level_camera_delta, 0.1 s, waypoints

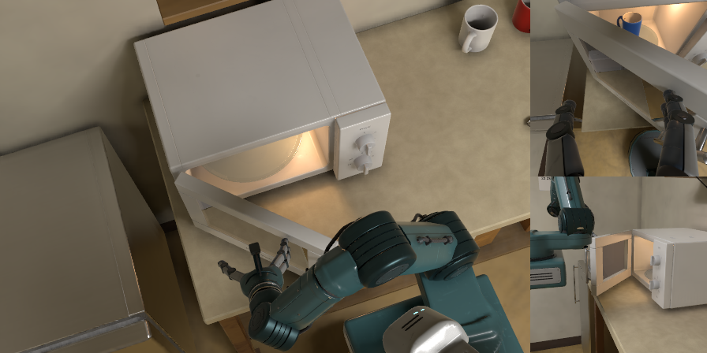R -115 1282 410, -20 65 74, 96 0 26, 106, tips 0 -64 122, 10 62 123, -10 62 123. Camera 1523, -7 91 41, 100 7 0

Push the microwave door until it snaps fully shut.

R526498549501503503500t500500500i500500499m500500500
